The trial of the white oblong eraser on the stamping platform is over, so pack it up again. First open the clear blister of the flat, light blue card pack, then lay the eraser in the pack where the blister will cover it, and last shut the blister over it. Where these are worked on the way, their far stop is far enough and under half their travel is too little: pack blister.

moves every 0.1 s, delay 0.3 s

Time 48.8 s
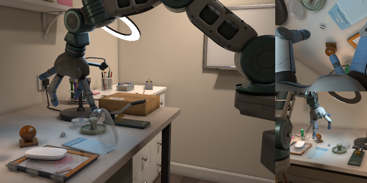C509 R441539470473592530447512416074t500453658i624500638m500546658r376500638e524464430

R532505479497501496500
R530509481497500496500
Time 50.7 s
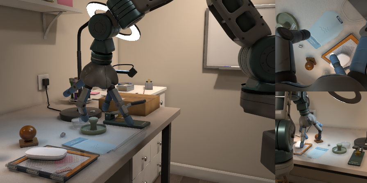C509 R465548453485596522450512414074t500453658i624500638m500546658r376500638e539453427

R469510471493487494500
R470511471494488494500
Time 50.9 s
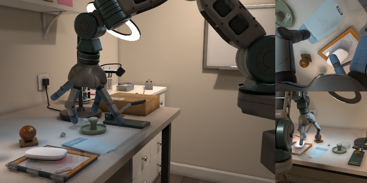C509 R455549448489598515460510409074t500453658i624500638m500546658r376500638e529460426

R471510473494488495500
R476508477494490496500
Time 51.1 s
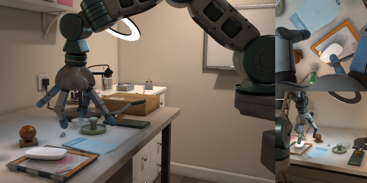C509 R450551443492599511467507406074t500453658i624500638m500546658r376500638e525462425

R482506484496493497500
R489504490498495498500
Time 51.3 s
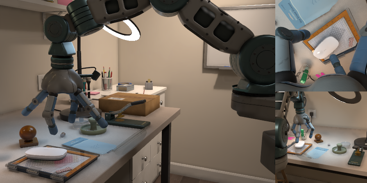C509 R444553436496600506476505403074t500453658i624500638m500546658r376500638e517468423

R495502496
hold
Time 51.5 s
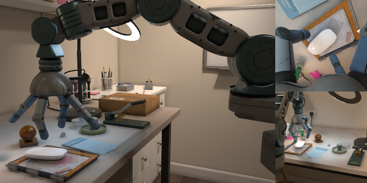C509 R438555431499600501484501401074t500453658i624500638m500546658r376500638e509476421

hold
hold
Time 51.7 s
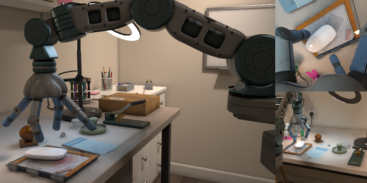C509 R437555430500600500486501401074t500453658i624500638m500546658r376500638e507478420

R498510499t500503499m500496499
R497520499499501500500t500506498i497500502m500491498r502500502
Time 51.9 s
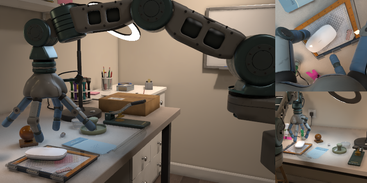C509 R437555430500600500486500401074t500453658i624500638m500546658r376500638e508478420

R497524499t500502500i499500500m500497500r500500499
R499522500i501500499m500501501
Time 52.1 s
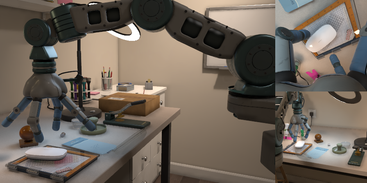C509 R437556430500600500486500401074t500453658i624500638m500546658r376500638e508478420

R500519500t500498501m500504501
R500515500
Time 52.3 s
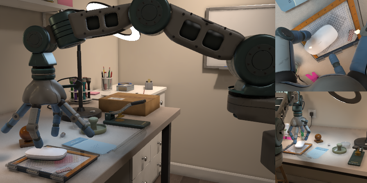C509 R436561430500600500485500401065t500457656i623500639m500541657r377500639e506480420

R500509500
hold
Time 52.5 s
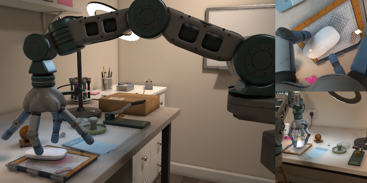C509 R436566430500600499485500401067t500456657i623500638m500542657r376500639e505482420

hold
Rt500506500m500494500
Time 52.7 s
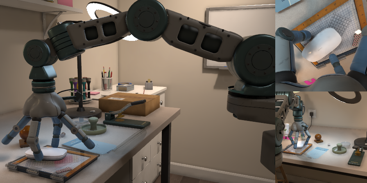C509 R436569430500600499485500401069t500456657i625500638m500544657r376500638e505484420

Rt500512500m500488500
Rt500512500m500488500
Rt500504500m500495500
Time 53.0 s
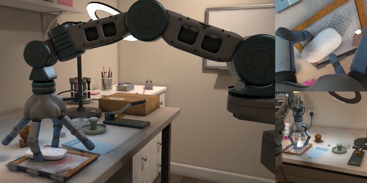C509 R436569430500600500485500401069t500456657i625500638m500544657r376500638e505484420

Rt500502499i497500502m500495498r501500501
Rt500505497i493500506m500490496r505500504
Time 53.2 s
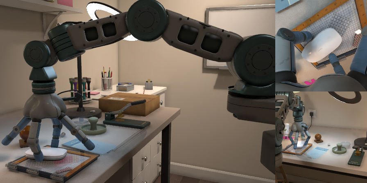C509 R436569430500600500485500401055t500463658i625500638m500538658r376500638e505484420

Rm500491496r507500506
Rt500508498i493500505m500490497r507500506
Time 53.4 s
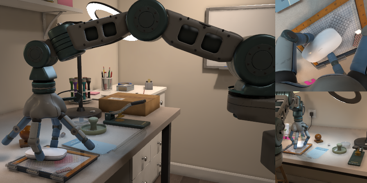C509 R436569430500600500485500401054t500464658i625500638m500537658r376500638e505484420

Ri493500505r507500505
Ri493500505r507500505
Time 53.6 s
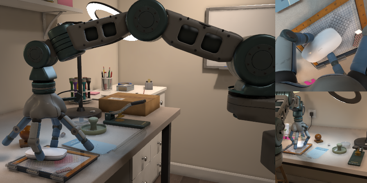C509 R436569430500600500485500401053t500464657i621500641m500536657r379500640e505484420

Rt500506498i493500505r507500505
R500498500i493500505m500489497r507500505
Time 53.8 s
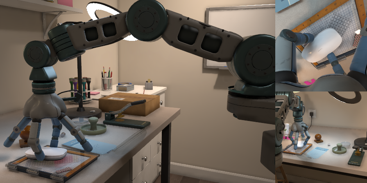C509 R436569430500600500485500401052t500465657i617500644m500536657r383500644e505484420

R500489500i493500505r507500505e503497501
R502480501i493500504r507500504e506492502
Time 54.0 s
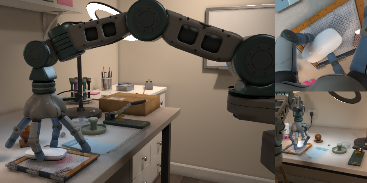C509 R436569430500600500485500401052t500465657i612500647m500537657r388500648e505484420

R511477510500504500500i492500504r505500503e512484508
R520480519500509500500i493500504
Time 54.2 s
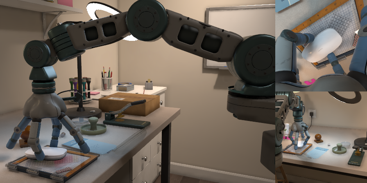C509 R436567430500600500485500401052t500465657i608500650m500537657r392500650e505483421

R529487529500512500500i494500503r504500502
R535495534500514499500
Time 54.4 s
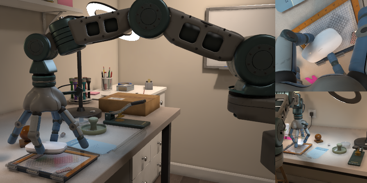C509 R437563430500600500485500401052t500465657i605500652m500537657r395500652e506482421

R537499536500515499500
R537500535500515500500
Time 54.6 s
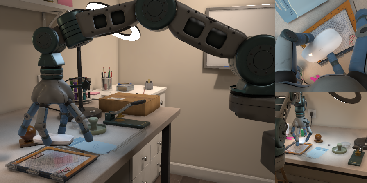C509 R442559435499600500477500403052t500465657i601500654m500537657r396500653e510477424

R534503532500514500500r503500501
R529508528500512499500
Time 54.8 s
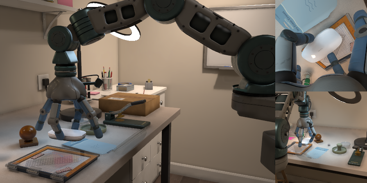C509 R450559443500600500466500406052t500465657i598500655m500537657r399500654e516472428

R518514517500508499500
R507517507
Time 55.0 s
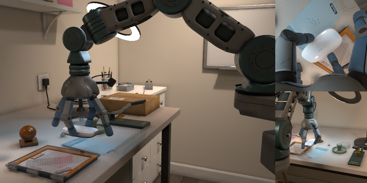C509 R458559451499600500456500410052t500465657i598500656m500537657r399500655e522468433

R501511500
R500504500500500500500
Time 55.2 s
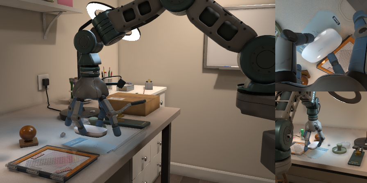C509 R464562457500600500447500415052t500465657i598500656m500537657r402500655e526466437

hold
hold
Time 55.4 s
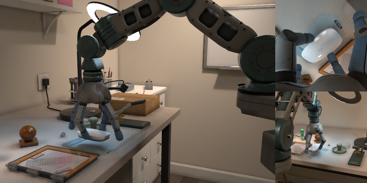C509 R464565457500600500447500415052t500465657i598500656m500537657r402500656e525467438

R500506500
R500512500
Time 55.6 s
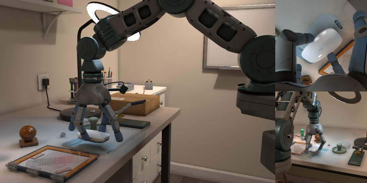C509 R464565457500600500447500415052t500465657i598500656m500537657r402500656e525467438

R500513500
R500511500
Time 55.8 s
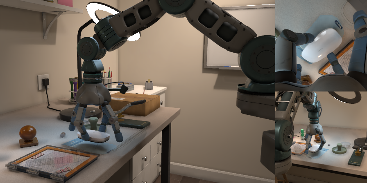C509 R464566457500600500447500415052t500465657i598500656m500537657r402500656e525467438

R500509500
R500507500t500505499m500492498
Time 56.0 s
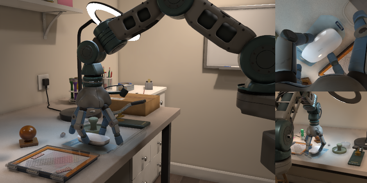C509 R464569457500600500447500415052t500465657i598500656m500537657r402500656e524468438

Rt500502499m500497499
Rt500499500m500501500
